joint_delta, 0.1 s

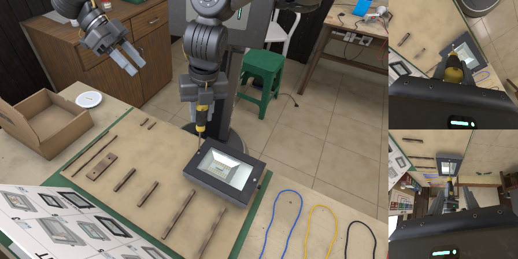R joints 97 53 -80 124 -54 19 77, 463 -137 307, 7 72 -70, -99 -4 -14, 44. L joints 125 1 -128 101 -48 28 -147, 503 56 219, 0 0 -100, -42 91 0, 32. Torso joints 716. Base. Camera 938 155 651, -65 -18 -74, -29 96 3

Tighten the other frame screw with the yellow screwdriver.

R500499500501500499501500 L515525506505485513542469 B500500500
